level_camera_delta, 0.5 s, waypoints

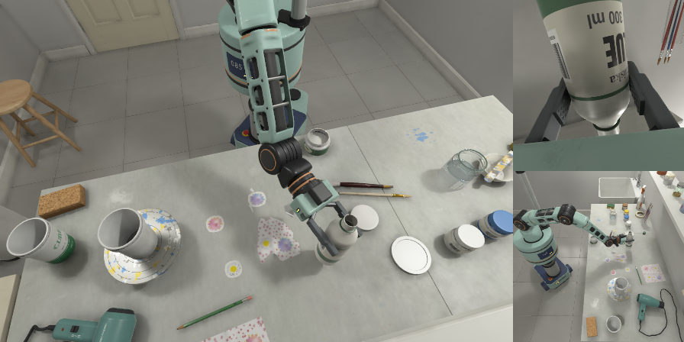R 159 525 151, 54 18 -82, 82 14 56, 57. Camera 665, -3 85 53, 100 4 0

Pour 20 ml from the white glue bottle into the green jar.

R481500654473472526490
